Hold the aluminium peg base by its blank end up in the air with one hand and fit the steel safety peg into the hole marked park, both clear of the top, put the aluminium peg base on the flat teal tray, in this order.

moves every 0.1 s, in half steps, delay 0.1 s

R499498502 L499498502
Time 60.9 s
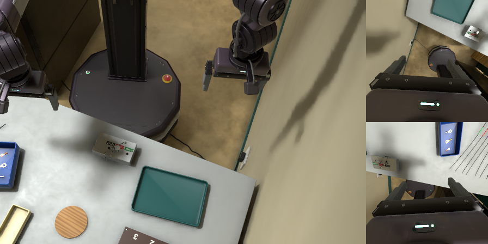C564 R430727362500600500400500502110e428687448 L549704367500600500400500503110e584588416

B502498504
B506491513
B511483526
B517475539
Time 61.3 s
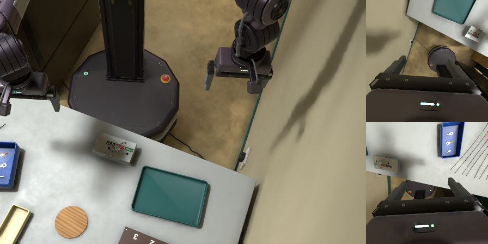C564 R431727360499600500400499500110e427687446 L551704368499600500400499500110e583588417

R491502498 B523468549
B528463558
B531459565
B533456570
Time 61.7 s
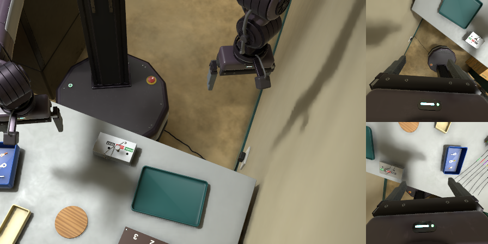C564 R435728343500600500401500483110e419687430 L552704370500600500401500484110e577588423

B534455573
B534455574
B533456571
B531459566
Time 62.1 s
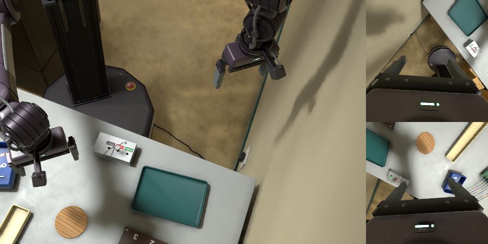C564 R448727322500600500408500462110e412687403 L556704375500600500408500462110e568588433

B528462560
B523468551
B518475540
B513482528
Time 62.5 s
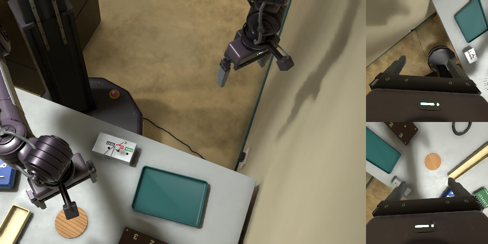C564 R460728307500600500416500446110e411687381 L557704379500600500416500446110e558588439

B507490515
hold
hold
hold
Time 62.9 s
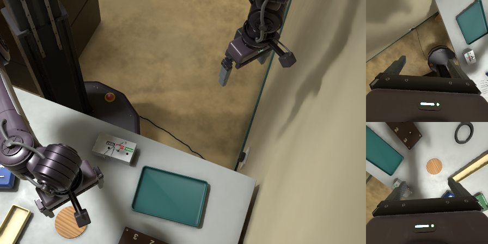C564 R463728305500600500418500443110e411687374 L557704380500600500418500443110e556588441

hold
hold
hold
L496498499
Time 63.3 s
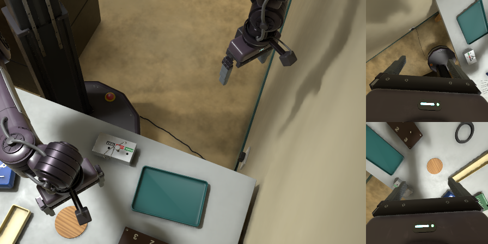C564 R464728305500600500418500443110e411687374 L557704380500600500418500443110e556588440

hold
hold
hold
hold
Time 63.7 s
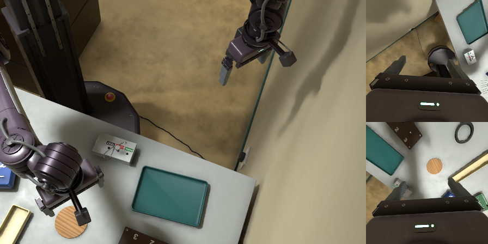C564 R464727305500600500418500443110e411687374 L557704380500600500418500443110e556588440

L501498502
L503500503498502499500
L508500508496502499500
L512502513494502500500e505512526
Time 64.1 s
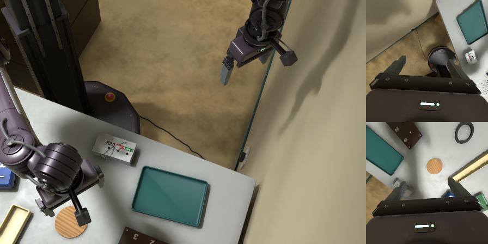C564 R464728305500600500418500443110e411687374 L558704381500600499417499444110e556589441

L515502515491504498500e505518534
L515504517491504498500e505516538
L516506520491504498500e504518543
L519508522491506496500e502524545
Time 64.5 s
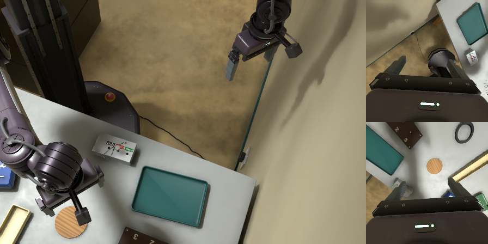C564 R464727305500600500418500443110e411687374 L562705384500600492416496446110e557592449

L517510524488506495500e500528550
L516512527488506495500e497532557
L514514527488508495500e494538560
L513518530486508494500
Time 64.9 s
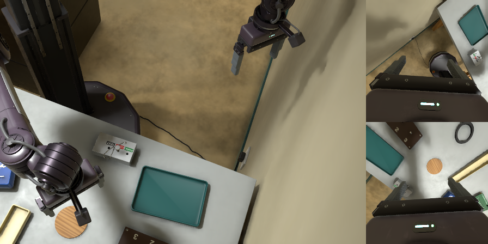C564 R464727305500600500418500443110e411687374 L567708389503599484413494451110e557598462

L510520528486506494500
L504522528488506493500
L497524526487508491500
L492528523487508491500
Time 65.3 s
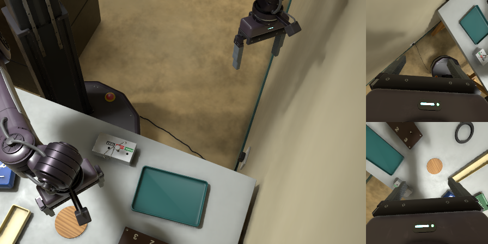C564 R464727305500600500418500443110e411687374 L569713395506596473410494457110e553609477

L488530522489506491500
L480530518489506491500
L472530512490506493500e454566542
L469532507492506492500e448572538
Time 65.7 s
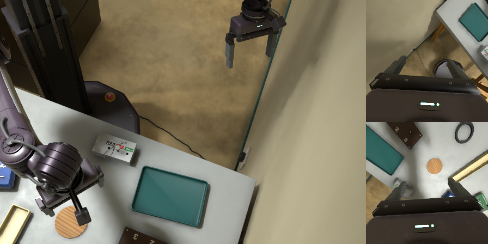C564 R464727305500600500418500443110e411687374 L566721400511593464408496462110e544625491

L465530500492508492500e442576531
L457528494492508492500e438576524
L453526486492506492500e433576515
L451522481492506492500e429576506
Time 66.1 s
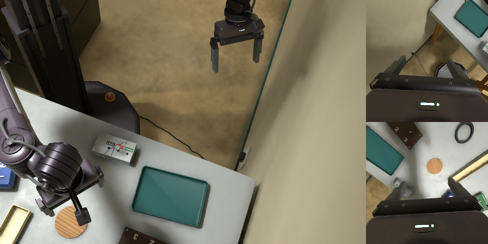C564 R464728305500600500418500443110e411687374 L558728399514589457405499467110e531642498

L449520475492508494500e431572499
L448516469495508495500e433570490
L447512465495508495500e431564484
L448506463495508495500e432558480
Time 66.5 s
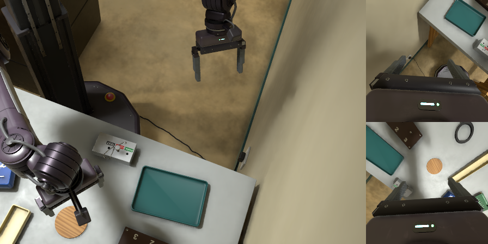C564 R464727305500600500418500443110e411687374 L547732393515586452404502473110e515658499

L449502460495506497500e433554475
L451498460495506497500e436548470
L451496460495508497500e441542469
L456492461495508497500e445538468
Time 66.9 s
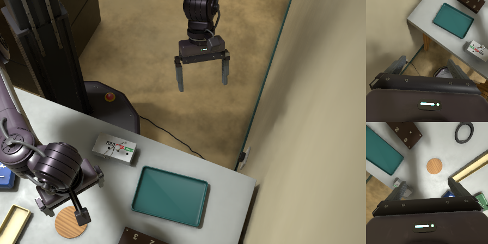C564 R464727305500600500418500443110e411687373 L536733384514584448402503478110e500669494

L458490462496506499500e450532469
L463486465496506499500e456526469
L468486468496506499500e460522470
L471488471496506499500e465518472
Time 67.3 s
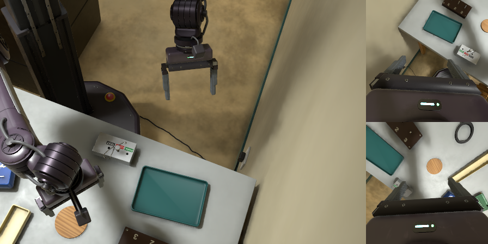C564 R464727305500600500418500443110e411687374 L528731375512582444401504483110e488676487

L476488475e472514475
L480490481498502499500e478512479
L485492485498504499500e483508484
R498498501 L489494491e490506486
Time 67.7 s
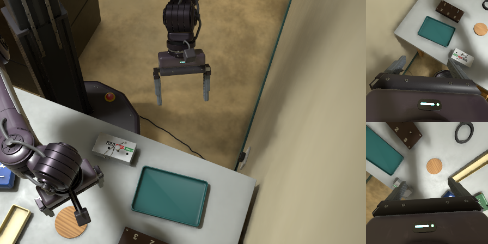C564 R463728305500600500418500443110e411687374 L523729370511581442401504486110e481680482

L493496496
hold
hold
hold
hold
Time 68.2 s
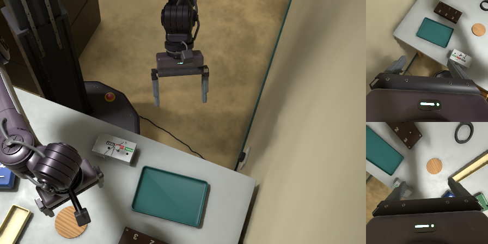C564 R463727305500600500418500443110e411687373 L522728369511581442401504487110e479680481

hold
L497498503
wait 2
R498504509499498498500
R501510518497494497500
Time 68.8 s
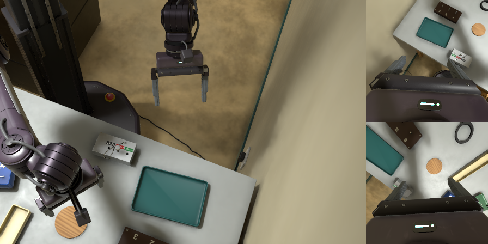C564 R463728305500600500418500443110e411687373 L522728369511581442401504487110e479680481

R503518534496486493500
R504528551493480491500
R505536563490476488500
R506542571490472486500
